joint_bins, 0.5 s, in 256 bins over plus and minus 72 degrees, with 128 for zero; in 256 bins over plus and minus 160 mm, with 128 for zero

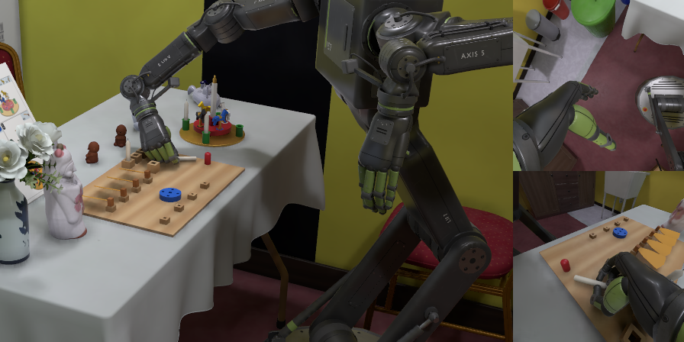R joints 62 44 -105 46 -37 78 91, 387 -316 746, -50 8 -86, 15 99 0, 1, tips 18 33 106, 19 55 108, 7 44 66, -9 40 59, -21 40 53. L joints 65 132 -69 136 101 -78 41, 141 430 1029, -47 -32 -82, -68 -47 57, 96, tips 15 12 123, 21 -106 124, 4 -106 125, -13 -107 122, -28 -104 102. Torso joints 451. Base. Camera 721 1685 1635, -24 -88 -41, -97 24 6

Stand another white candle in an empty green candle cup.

129 129 128 129 128 128 129 1 128 127 128 128 128 128 128 129 128 127 129 128 128 128 128 128 128 128 128 128 128 128 255 128 128 128 128 128 128 128 128 128 128 128 128 128 128 128 128 128 128 128
